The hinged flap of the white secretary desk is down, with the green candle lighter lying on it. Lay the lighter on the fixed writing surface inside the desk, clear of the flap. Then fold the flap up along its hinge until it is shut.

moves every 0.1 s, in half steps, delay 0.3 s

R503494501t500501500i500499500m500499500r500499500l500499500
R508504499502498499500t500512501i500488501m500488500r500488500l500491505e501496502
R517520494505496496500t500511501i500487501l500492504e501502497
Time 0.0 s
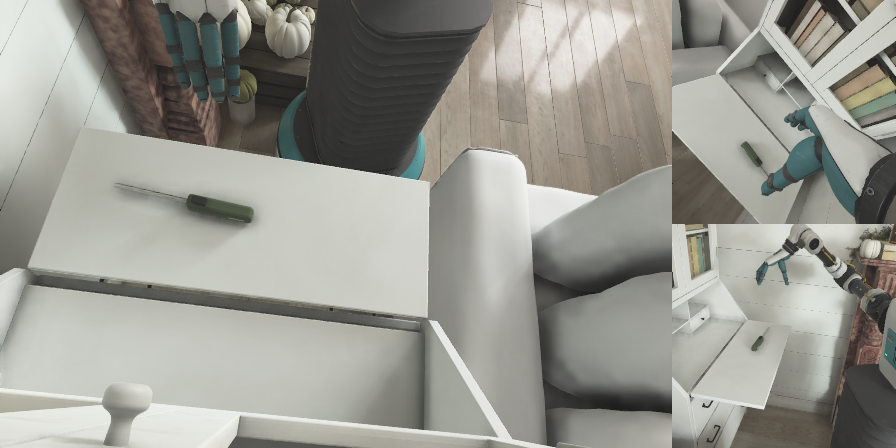C568 R482602342500600500521500402096t515488623i521606624m504606625r487607622l472604602e446599426

R526540490510494492500t500513501i500487501m500488500r500489500e503520484
R536560487514492491500t500506500i500495500m500495500l501496502e505536474
R541578484517490489500t500504500i500497500m500495500r500495500l500497501e505546474
R541588484517490489500t500508500i500497500m500498500e508560471
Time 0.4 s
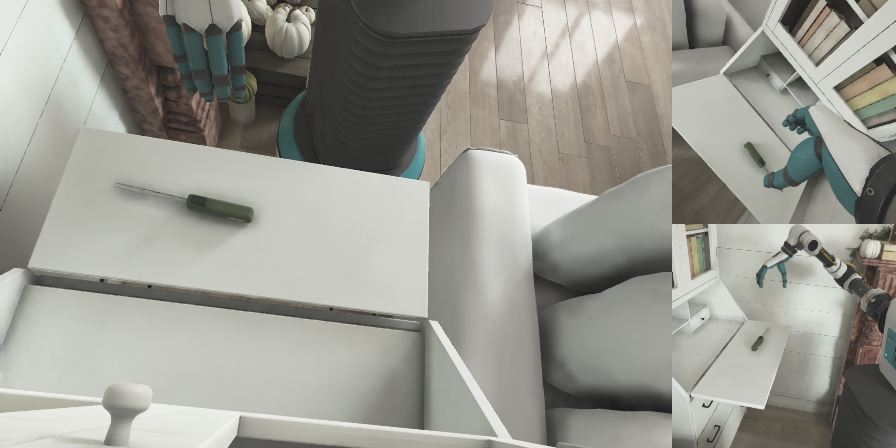C568 R483605342501600502523501403084t515497624i521595625m504597625r487597622l472598606e446599426

R534592483514492492500t500501500i500501500m500500499e515576466
R528594479510494498500i500501500m500499500
R519584476504498505500i500501500l500499500
R510572477498502511500
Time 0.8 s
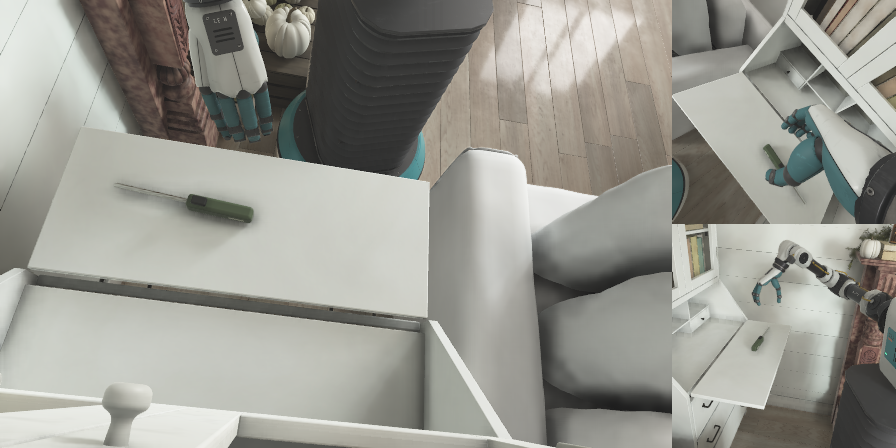C568 R492623339509599515530511405069t515506624i521589626m504591625r488590622l472592608e448608420

R501558480494504517500l500499501
R498548484491506521500
R494540485489508521500l501499501
R492538486489510521500l500501500
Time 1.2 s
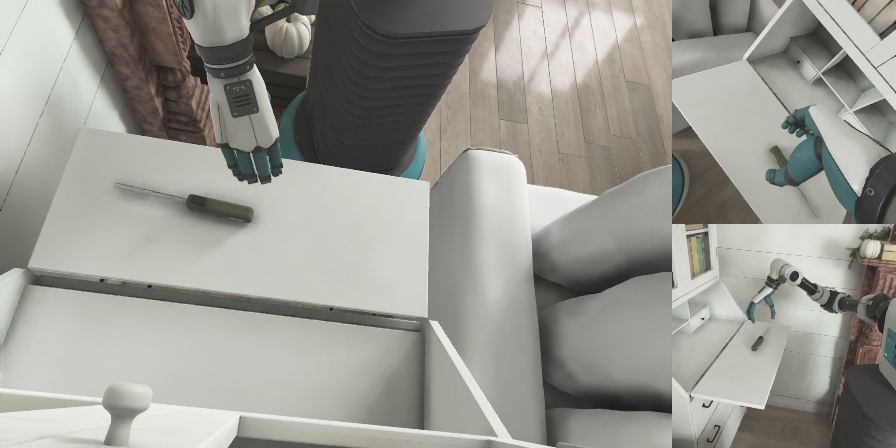C568 R494641334505598517530515406071t515504624i521590626m504590625r488590622l472591608e454627413

R489532489488510524500
R490530491486510525500
R489526493485510523500
R487524494485512523500
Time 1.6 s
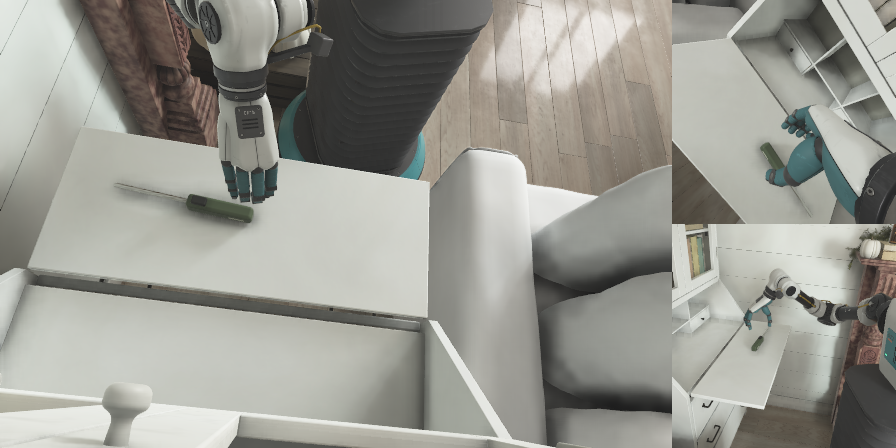C568 R492649331493599511523512404071t515504624i521590626m504590625r488590622l473590609e461641410

R486522497483514523500
R487522499483514523500
R485522501481514524500
R485520501481516524500
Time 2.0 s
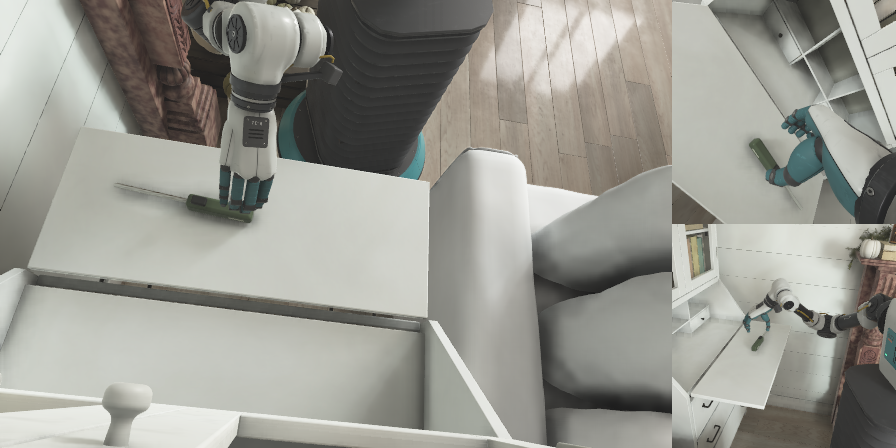C568 R488656328475597501513504401071t515504624i521590626m504590625r488590622l472592608e469654410

R486520503482518526500
R489520504481518529500
R491516505483518528500
R492514507486518525500
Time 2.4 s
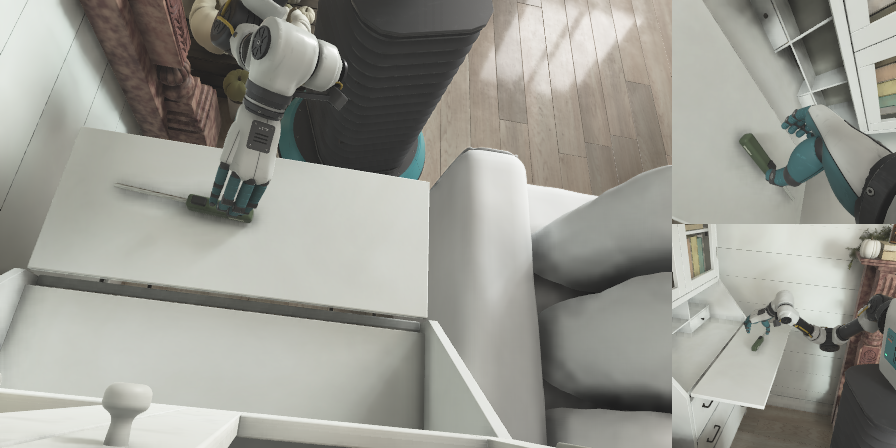C568 R484661328459591493502493400071t515504624i521590626m504590625r488590622l472592608e480666413

R494510507488516519500
R498506507491510516500
R500500504495506510500
hold
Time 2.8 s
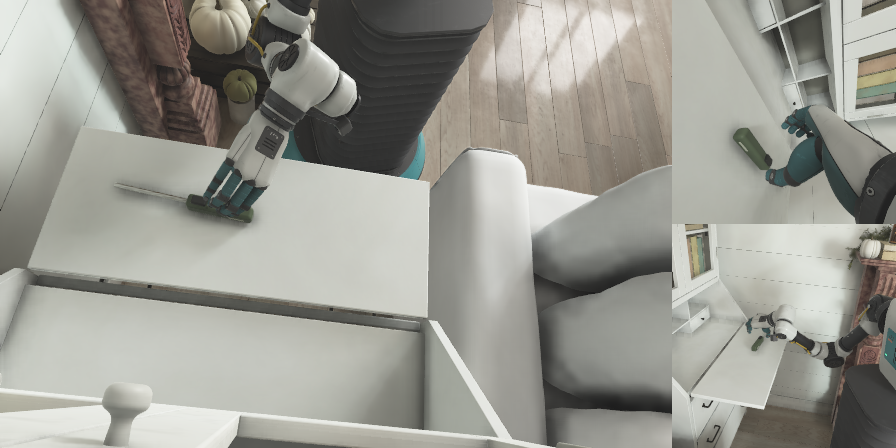C568 R482665328442581490491481402071t515504624i521590626m504590625r488590622l472592608e495677417

hold
hold
hold
hold
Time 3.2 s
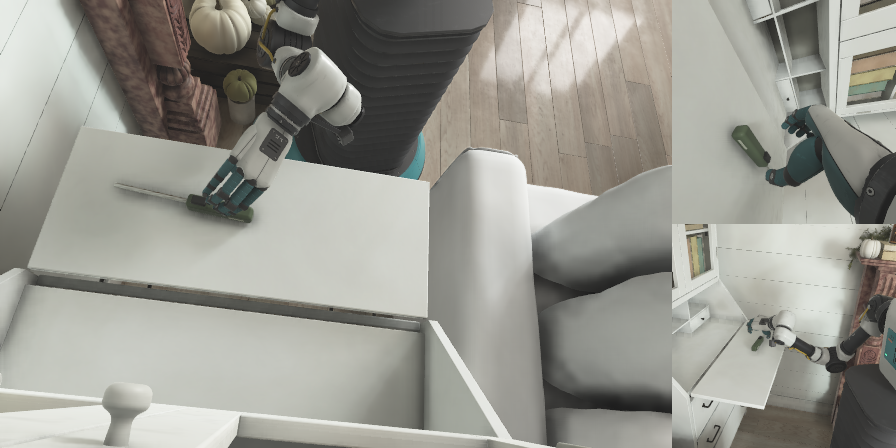C568 R481666329437577490489478403071t515504624i521590626m504590625r488590622l472592608e500680419

R503494503
R504492505
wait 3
R499506498499500503500t500505500i500496500m500495500r500495500l500496501
R497516497500500504500
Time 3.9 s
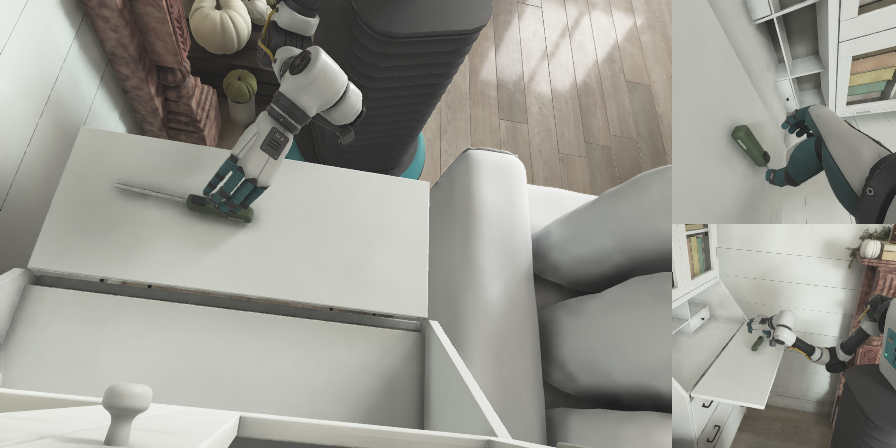C568 R481665329437577490489478403071t515504624i521590626m504590625r488590622l472592608e500680419

R492528495500502506500t500505500i500496500m500495500r500495500l500494501
R489534493501502508500t500505500i500496500m500495500r500495500l500495500
R488542492501502508500t500504500i500496500m500495500r500495500l500496500
R488540492500502506500t500504500i500496500m500495500r500495500l500497500
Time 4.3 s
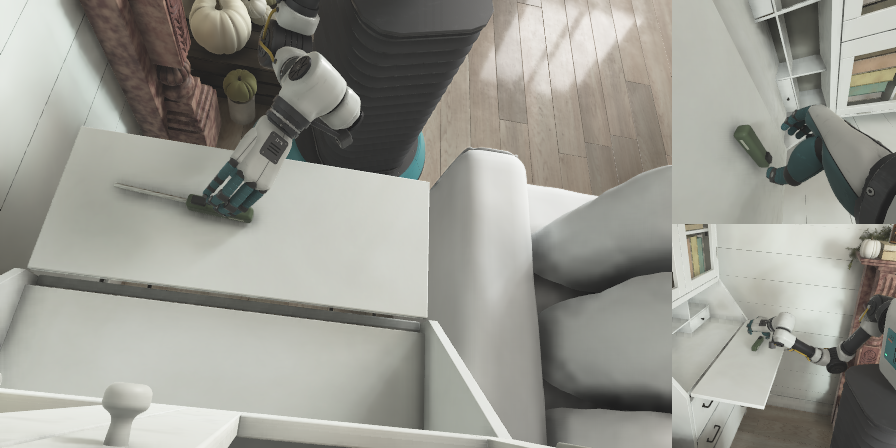C568 R481668328435576490489478403063t515508624i521587626m504586625r488586622l472588609e501680420

R491536493500502504500t500504500i500496500m500495500r500495500l500496500
R493530494500500504500t500504500i500495500m500495500r500495500
R496522495t500504500i500495500m500495500r500495500l500496500
R497514497t500504500i500495500m500495500r500495500l500496500
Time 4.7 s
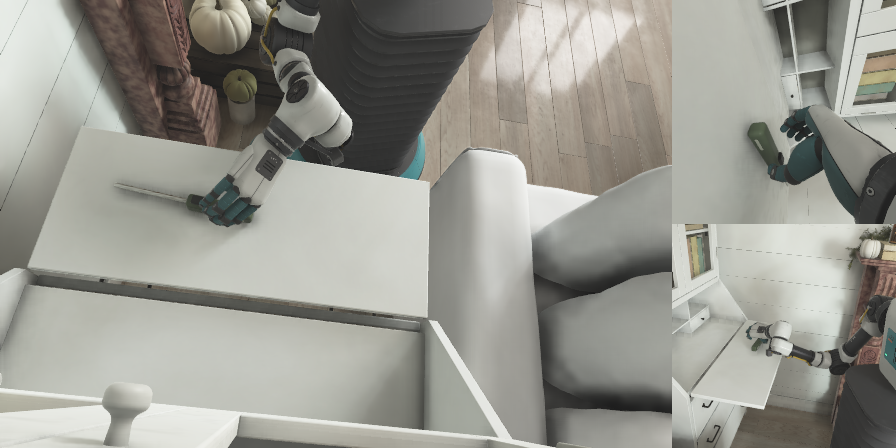C568 R478676326431572492488478403054t515512624i521582626m504580625r488580622l472583610e501681423

R497506499t500504500i500494500m500495500r500495500l500496500
R498502501t500504500i500494500m500495500r500495500l500496500
R500502500t501504500i500494500m500495500r500495500l500496500
Rt501504500i500494500m500495500r500495500l500496500
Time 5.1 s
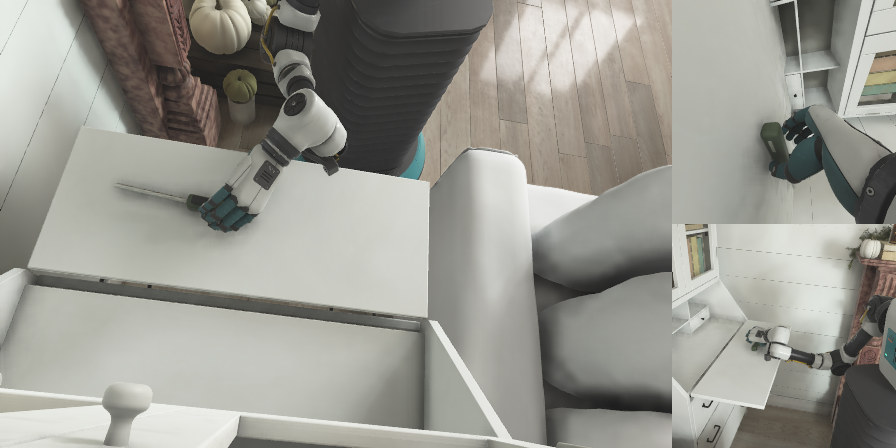C568 R477681325430571491489477403043t514517624i521576626m504574625r488574622l472577609e501682425

Rt502504500i500494500m500495500r500495500l500496500
R501498502t503505500i500494500m500495500r500495500l500495500
Rt503505500i500494500m500495500r500495500l500495500
Rt503500500i500494500m500495500r500495500l500495500
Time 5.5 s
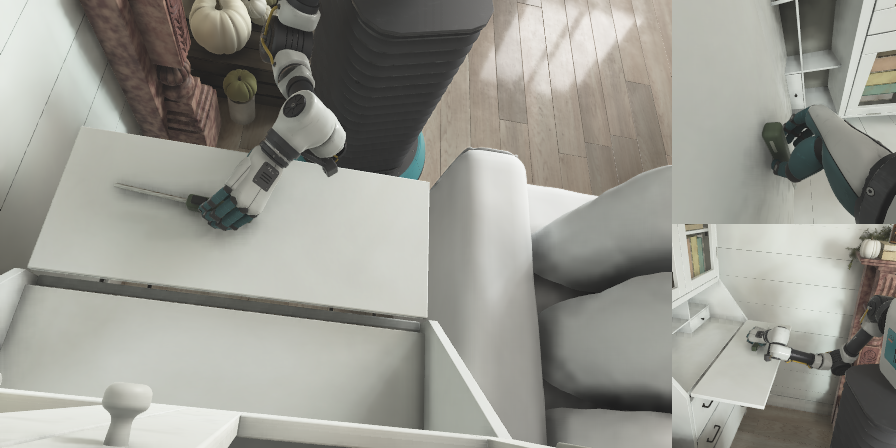C568 R476682325430571492489478403033t512520624i521569626m504568625r488568622l472573609e501682425

Ri500494500m500499500r500495500l500494500
Ri500493499r500495500l500494500
R503492501t502505500i500498499m500498499r500495500l500492500
R503484501t503511498i500496498m500496498r500496500
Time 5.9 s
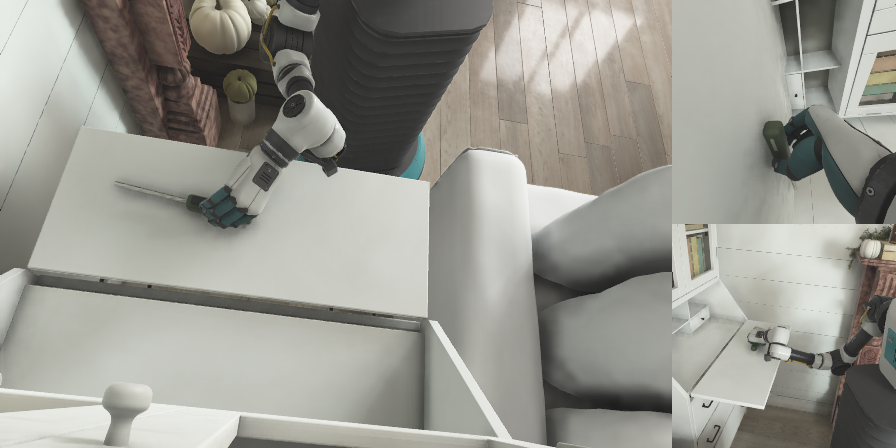C568 R476682325430571491489478403025t513523624i521562626m504563626r488562622l472567610e501682425

R503474501t503517497i500495498m500495499
R502464499t501512497i500495498m500497499
R502458495t500510498
R503456492i499494498
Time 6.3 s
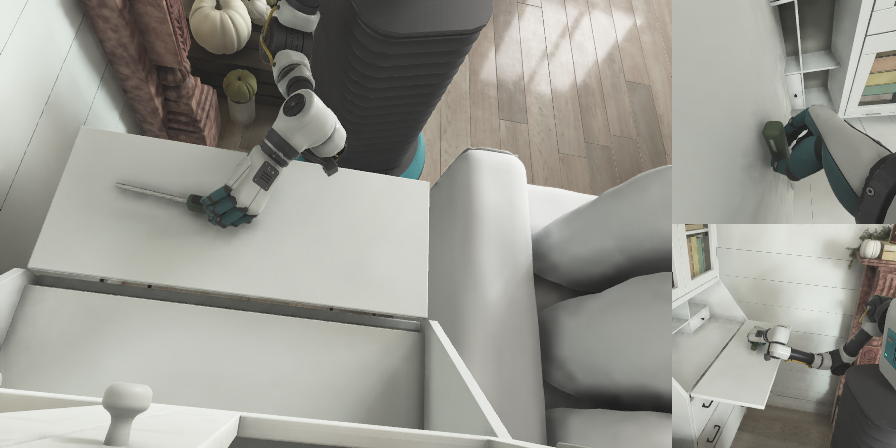C568 R476681325430571492489478403023t514523624i521561626m504562625r488557622l472559610e501682424

R503462492t499509498
R503468492t499511497i499493498m500496498
R502478495t500513497
R501486497t500514497i500492498m500495498
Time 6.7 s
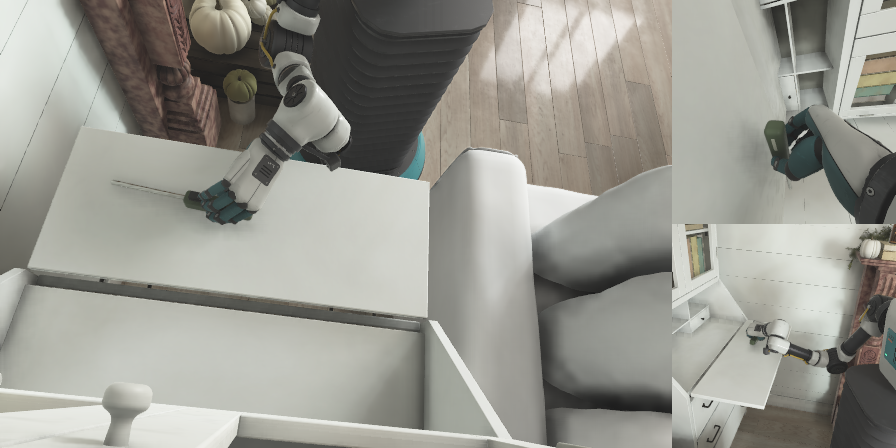C568 R477673323430571491489477403022t515524624i521561625m504562625r488556622l472558610e501680420

hold
hold
hold
R503496484500496500500
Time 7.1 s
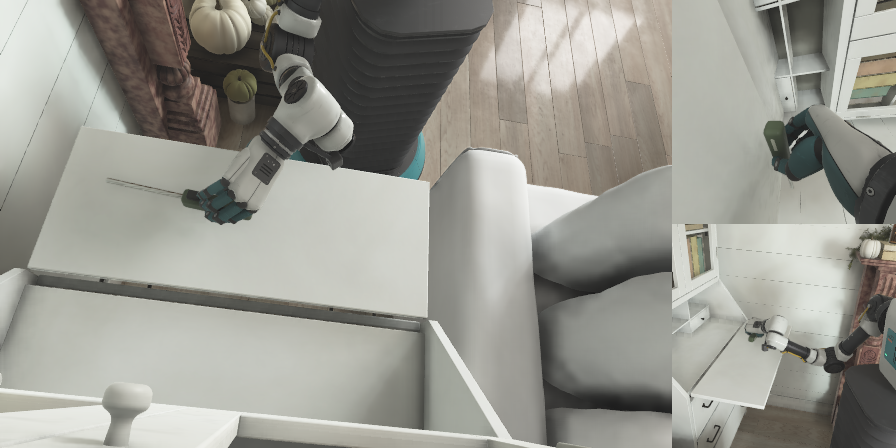C568 R477669322430571491489478403022t514525624i521561625m504562625r488556622l472558610e502679417

R503498463500490500500
R504500438500482500500
R505502419500478500500t500512498i499494498m500496499
R506500408498476501500t500510498
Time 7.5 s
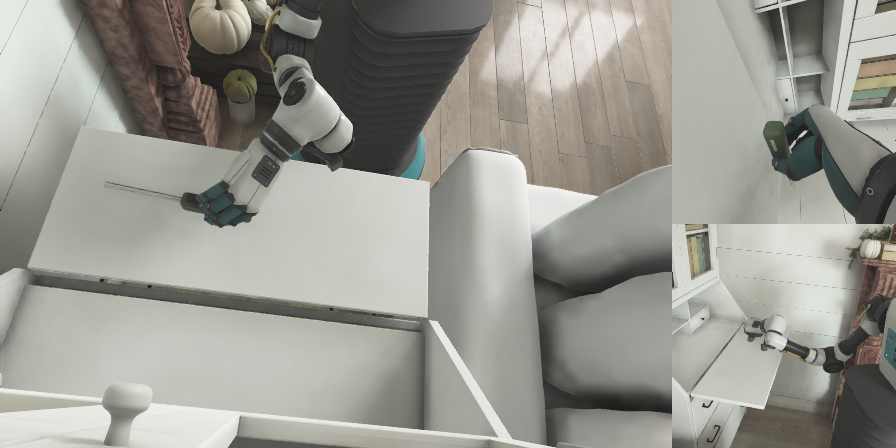C568 R477669321431571491490478403022t514525624i521561626m504562625r488556622l472558610e502679416

R506502404498474501500t500512498
R505504406498472501500t500513497i500493498m501495498
R504504404498472501500t500514497i500492498
R504506402498472501500
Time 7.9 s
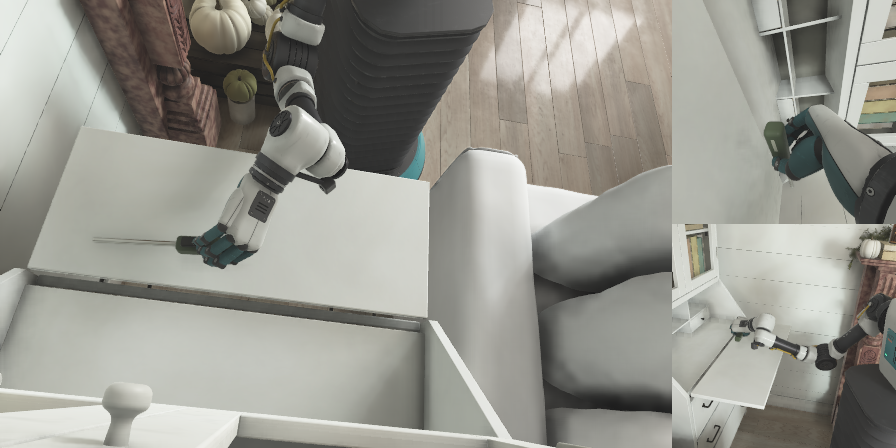C568 R477671301433571480506478403022t513524624i521561626m504562626r488556622l472558610e503675407

R504510402499472498500
R506516408499474498500
R506518414498478501500
R504524426498484501500
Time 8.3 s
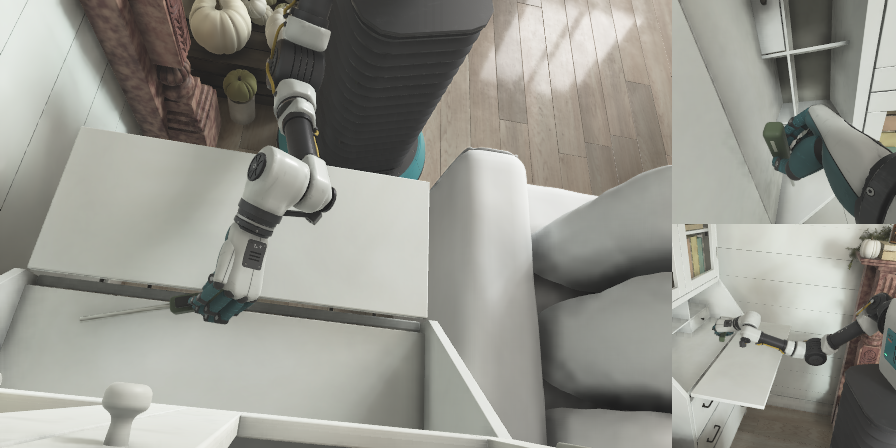C568 R478673280438571467525478406022t513525624i521560626m504562626r488556622l472558610e506668395

R501528442498488501500
R502528465
R501524480
R501520491
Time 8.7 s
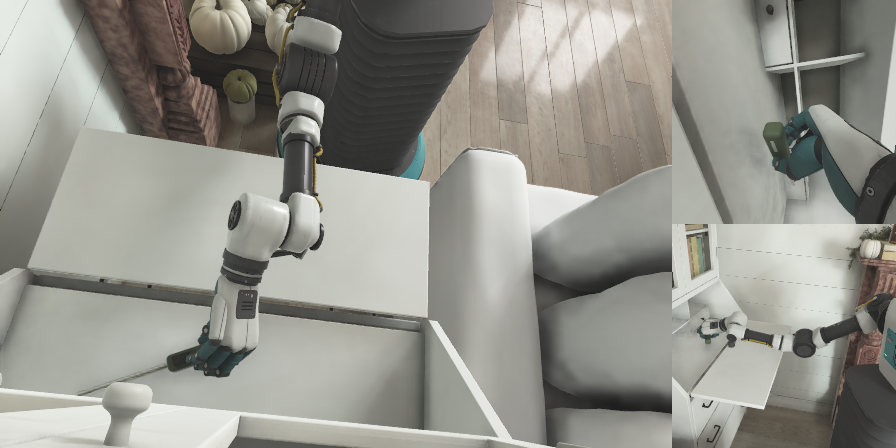C568 R478678262443571459537478410022t513525624i521560626m504562626r488556622l472558610e511656382

R501514497t501510498i500495498m500496498
R503512503
R501508504
R501502504
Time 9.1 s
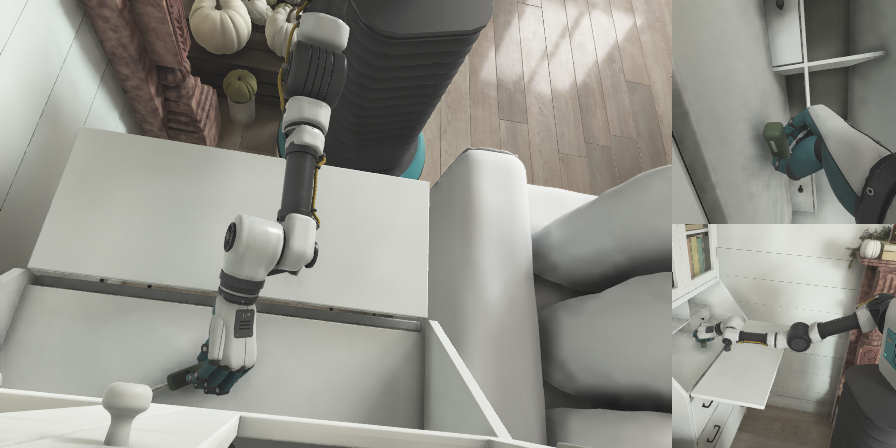C568 R478684257444571458539478411022t513525624i521560626m505562626r488556622l472558610e514647376

hold
hold
R500496506499500498500
Rt501507498i500496499m500497499
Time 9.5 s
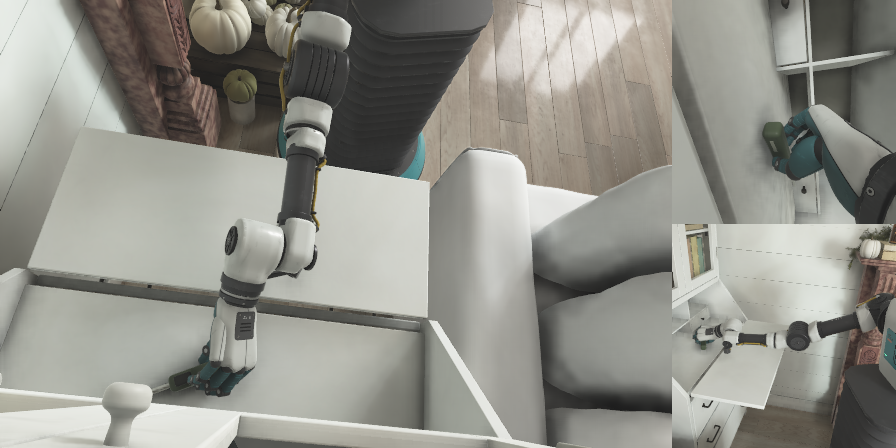C568 R478686257444571458539478411022t513524624i521561625m504563625r488556622l472558610e514646375

Rt500503500i500499500m500499500
Rt500499500i500501500m500501500r500501500l500501500
R501496504t500497500i500503500m500503500r500503500l500504500
Rt500495500i500505500m500505500r500504500l500506500
Rt502488499i500516499m500509499r499521500l500520500
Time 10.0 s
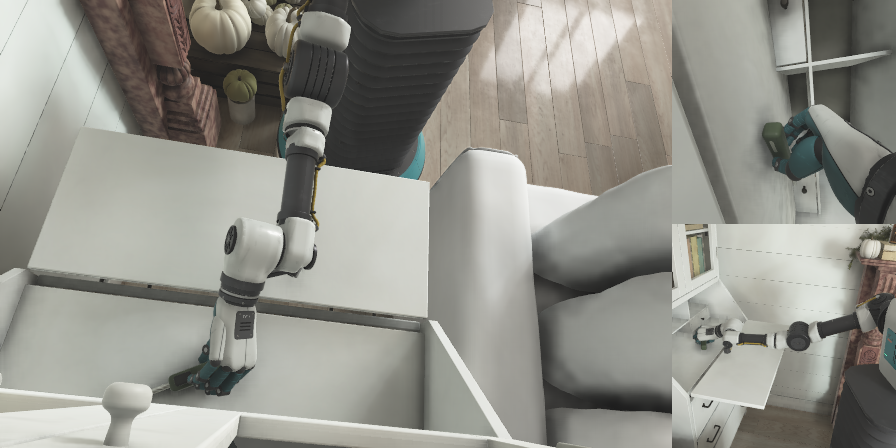C568 R478686257444571457539477411023t513524624i521561626m504563625r488556622l472558610e514646375

Rt503488500i500514500m500512500r500517500
Rt504489500m500509500r500512500
Rt505493500r501506500l501505499
Rt505495500r500503500
